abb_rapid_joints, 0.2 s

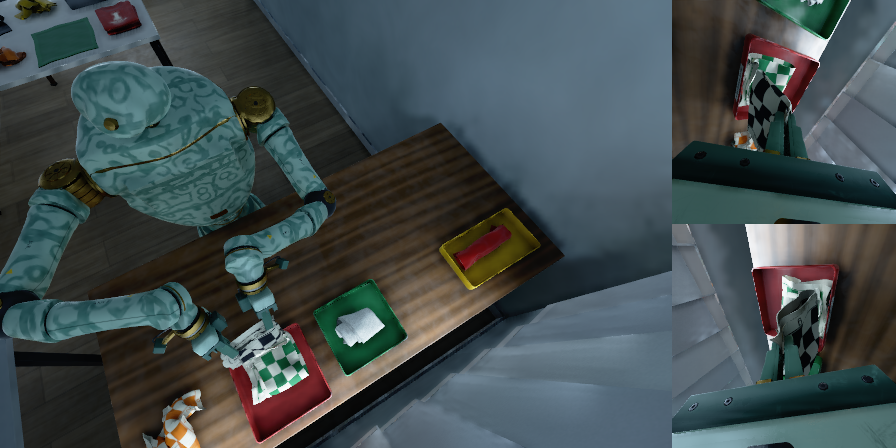R joints 109 32 -97 102 -135 78 133, 606 -89 218, 53 17 -83, -82 -15 -56, 4. L joints 74 12 -54 101 76 -121 20, 590 13 217, 57 -17 -80, 82 16 55, 4. Torso joints 256. Base. Camera 757 117 1005, -37 21 -91, 50 87 0
T_ROB_R: MoveAbsJ [109.0,32.3,-96.9,102.4,-135.0,78.1,132.9], vmax, fine, tool0;
T_ROB_R: g_MoveTo 4.2;
T_ROB_L: MoveAbsJ [73.7,11.9,-54.2,101.0,76.2,-120.9,20.2], vmax, fine, tool0;
T_ROB_L: g_MoveTo 3.7;
Set_torso [255.8];
Set_base [0.0,0.0,0.0];

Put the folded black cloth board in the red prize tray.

T_ROB_R: MoveAbsJ [106.7,32.3,-96.2,101.5,-141.0,75.6,139.0], vmax, fine, tool0;
T_ROB_R: g_MoveTo 0.0;
T_ROB_L: MoveAbsJ [73.7,11.9,-54.7,97.3,68.2,-112.6,8.6], vmax, fine, tool0;
T_ROB_L: g_MoveTo 0.0;
Set_base [0.0,0.1,0.0];
